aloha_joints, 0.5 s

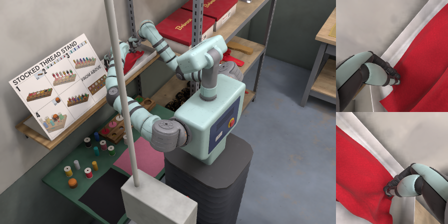R joints 60 14 9 76 48 -118 43, 628 -233 437, 4 0 -100, 100 2 4, 0, tips 12 39 105, 18 40 105, 4 38 105. L joints 90 13 -57 53 74 -94 84, 619 -44 438, 4 0 -100, -100 0 -4, 0, tips 12 -35 106, 18 -42 105, 3 -39 106. Torso joints 401. Base. Camera -525 885 1544, 45 -55 -71, -79 -62 -2
[1.566, 0.227, -0.991, 0.927, 1.297, -1.637, 1.462, 0.00, 0.012, -0.035, 0.106, 0.018, -0.042, 0.105, 0.003, -0.039, 0.106, 1.046, 0.245, 0.164, 1.335, 0.832, -2.065, 0.748, 0.00, 0.012, 0.039, 0.105, 0.018, 0.040, 0.105, 0.004, 0.038, 0.105, 0.401, 0.000, 0.000, 0.000]

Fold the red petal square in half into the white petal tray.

[1.562, 0.222, -0.995, 0.920, 1.290, -1.627, 1.458, 0.00, 0.016, -0.064, 0.091, 0.016, -0.024, 0.096, 0.004, -0.029, 0.100, 1.042, 0.247, 0.160, 1.330, 0.828, -2.053, 0.744, 0.00, 0.016, 0.065, 0.091, 0.014, 0.021, 0.094, 0.004, 0.029, 0.100, 0.401, 0.000, 0.000, 0.000]
